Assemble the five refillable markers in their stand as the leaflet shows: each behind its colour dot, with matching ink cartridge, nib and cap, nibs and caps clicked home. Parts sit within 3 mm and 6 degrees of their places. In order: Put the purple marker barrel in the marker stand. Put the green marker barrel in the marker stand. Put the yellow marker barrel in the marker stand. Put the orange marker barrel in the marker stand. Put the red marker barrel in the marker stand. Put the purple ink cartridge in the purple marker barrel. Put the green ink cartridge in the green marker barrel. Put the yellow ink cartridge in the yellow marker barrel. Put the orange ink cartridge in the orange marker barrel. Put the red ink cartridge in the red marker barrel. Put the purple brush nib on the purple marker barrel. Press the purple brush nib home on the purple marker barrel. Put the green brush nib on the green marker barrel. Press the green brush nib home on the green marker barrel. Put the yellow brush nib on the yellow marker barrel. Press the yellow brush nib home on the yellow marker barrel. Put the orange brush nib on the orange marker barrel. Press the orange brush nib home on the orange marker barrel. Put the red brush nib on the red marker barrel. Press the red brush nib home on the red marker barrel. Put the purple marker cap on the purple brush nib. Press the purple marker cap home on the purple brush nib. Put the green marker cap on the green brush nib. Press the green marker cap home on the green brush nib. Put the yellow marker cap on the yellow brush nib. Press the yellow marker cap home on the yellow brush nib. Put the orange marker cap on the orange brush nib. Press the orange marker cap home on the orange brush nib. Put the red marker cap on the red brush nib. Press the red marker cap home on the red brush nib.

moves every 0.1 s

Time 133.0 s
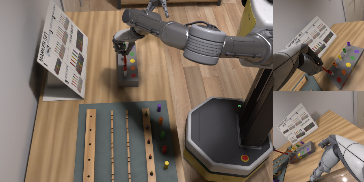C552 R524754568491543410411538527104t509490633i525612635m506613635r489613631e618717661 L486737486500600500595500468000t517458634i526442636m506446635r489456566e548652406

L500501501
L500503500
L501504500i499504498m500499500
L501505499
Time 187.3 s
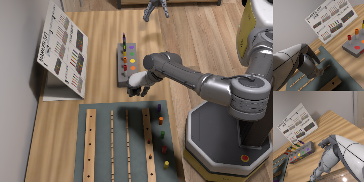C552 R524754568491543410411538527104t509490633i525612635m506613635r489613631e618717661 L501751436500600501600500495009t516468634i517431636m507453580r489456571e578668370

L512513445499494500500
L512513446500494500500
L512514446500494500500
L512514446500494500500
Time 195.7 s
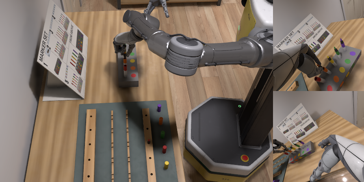C552 R524754568491543410411538527104t509490633i525612635m506613635r489613631e618717661 L485751498498600500595501469002t516464634i517439636m507453575r489456567e536669412

L501499499501500501500t500492498i501506498m500500499r500499499
L502500499502501502500t500492498m500500497r500499498
L502502499503500502500t500494498r500499497
L502504499t500494498
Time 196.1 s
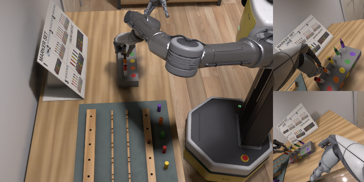C552 R524754568491543410411538527104t509490633i525612635m506613635r489613631e618717661 L485752498496600502595504469001t516463634i517439636m507453574r489455565e537670411

L502505499t500494498m500499499
L501505499t500494498
L501504499t500494498m500500499r500500499
L501502499t500494499
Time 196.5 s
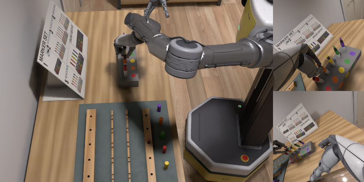C552 R523754568491543410411538527104t509490633i525612635m506613635r489613631e618717661 L485754498496600503595504469001t516463634i517439636m507452573r489455564e536671411

Lt500494499m500500499
L501500499t500493499
Lt500493498
Lt500493498
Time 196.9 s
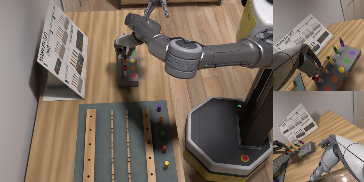C552 R524754568491543410411538527104t509490633i525612635m506613635r489613631e618717661 L485754498496600503595504469001t516463634i517439636m507452572r489455563e536671411

Lt500494498
Lt500495499r500500501
L501501499t500494498
Lt500497499i501503499
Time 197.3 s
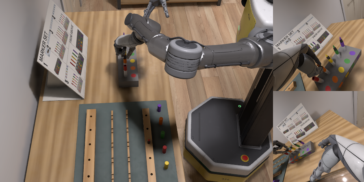C552 R524754568491543410411538527104t509490633i525612635m506613635r489613631e618717661 L485754498496600503595504469001t516463634i517439636m507452572r489455564e536672411

L501501499t500499500i500499500r500500499
Lt500501500
hold
Lt500501500i500499500
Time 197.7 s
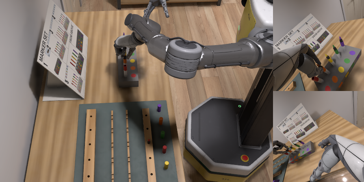C552 R524754568491543410411538527104t509490633i525612635m506613635r489613631e618717661 L485755498496600503595504469003t516464634i517438636m507452572r489455563e536672411

Lt500501500
Lt499504500i499496500
hold
Lt500501500i499496500m500500502r500501503
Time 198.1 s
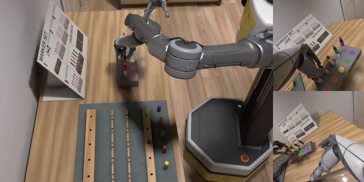C552 R524754568491543410411538527104t509490633i525612635m506613635r489613631e618717661 L485755498496600503595504469008t516468634i517435636m507452572r489455563e536672411

Lt500499500m500499504r500501506
L501498499499500500500r500501506
L500495499497500498500t500499500m500500502r500500504
L500494499497500497500t501496500i501505500m500502505r500500503
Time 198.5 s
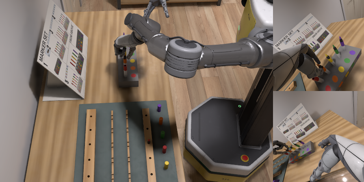C552 R524754568491543410411538527104t509490633i525612635m506613635r489613631e618717661 L485754498497600501595503469009t516467634i517432636m507451576r489456570e536671412

Lt501495500i501506500
L501498498t501495500i501506500
Lt500499500i500502500
Lt501494498i501507497m500500499r500500499
